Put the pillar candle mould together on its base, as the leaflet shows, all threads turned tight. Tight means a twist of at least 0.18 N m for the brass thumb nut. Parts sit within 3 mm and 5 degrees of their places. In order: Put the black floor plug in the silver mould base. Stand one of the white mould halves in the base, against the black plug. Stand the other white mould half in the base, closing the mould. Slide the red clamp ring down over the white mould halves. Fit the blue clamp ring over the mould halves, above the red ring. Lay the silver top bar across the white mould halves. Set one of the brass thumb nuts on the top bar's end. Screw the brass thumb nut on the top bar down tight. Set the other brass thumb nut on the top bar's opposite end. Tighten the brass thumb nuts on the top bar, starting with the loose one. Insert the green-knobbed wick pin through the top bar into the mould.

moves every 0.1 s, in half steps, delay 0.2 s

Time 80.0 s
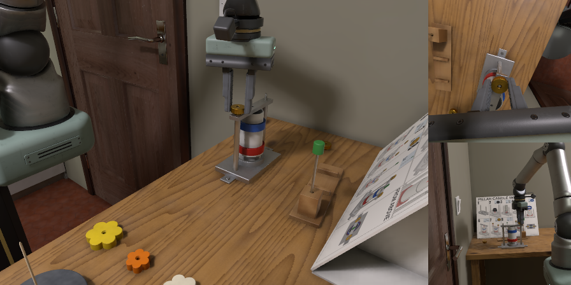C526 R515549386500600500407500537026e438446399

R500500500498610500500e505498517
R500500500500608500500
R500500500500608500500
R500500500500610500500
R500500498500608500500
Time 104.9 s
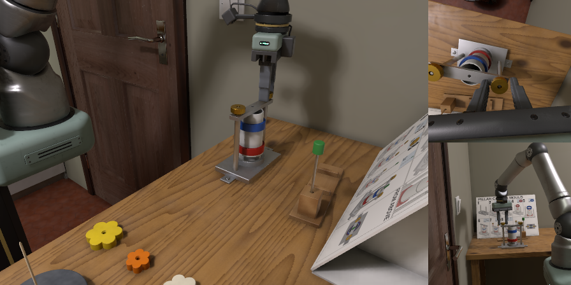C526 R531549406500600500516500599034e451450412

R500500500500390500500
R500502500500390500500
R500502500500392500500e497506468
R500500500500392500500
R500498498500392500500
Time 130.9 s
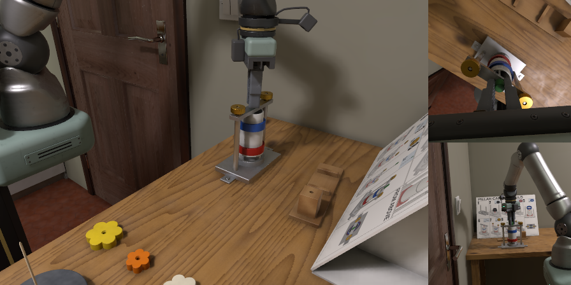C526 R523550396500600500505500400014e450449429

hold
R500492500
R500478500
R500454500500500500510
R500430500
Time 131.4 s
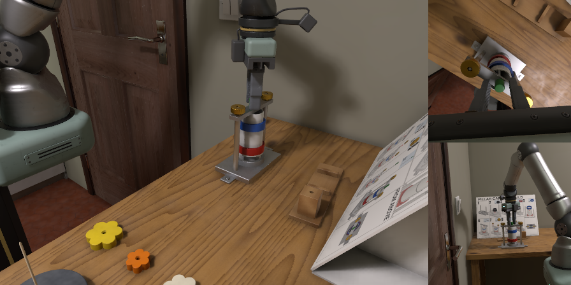C526 R523549396500600500505500400030e449448429

R500416500500500500515
R500412500
R500424500500500502503
R500448500
R500472500
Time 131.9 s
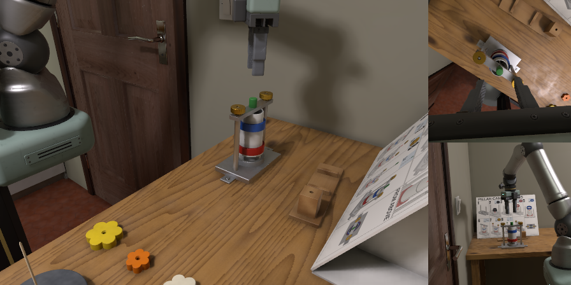C526 R523530396500600500505500400047e443445429

R500488500
hold
hold
hold
hold
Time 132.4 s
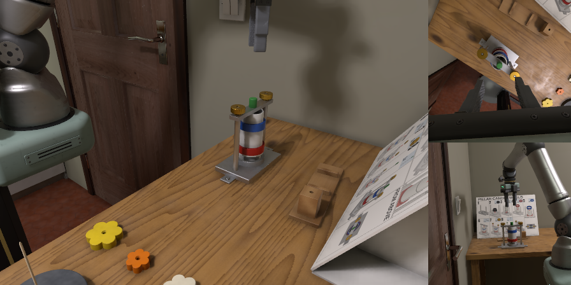C526 R523522396499600500504500400050e442444429

hold
hold
hold
hold
hold
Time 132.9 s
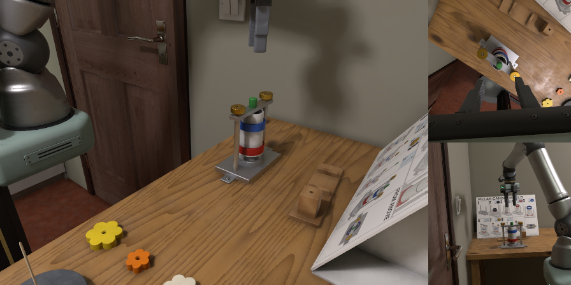C526 R523523396499600500504500400050e442444429

hold
hold
hold
hold
hold
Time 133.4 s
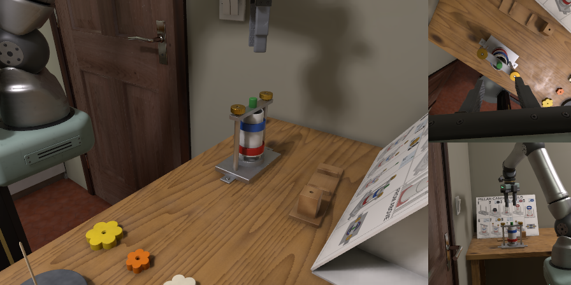C526 R523523396499600500505500400050e442444429

done
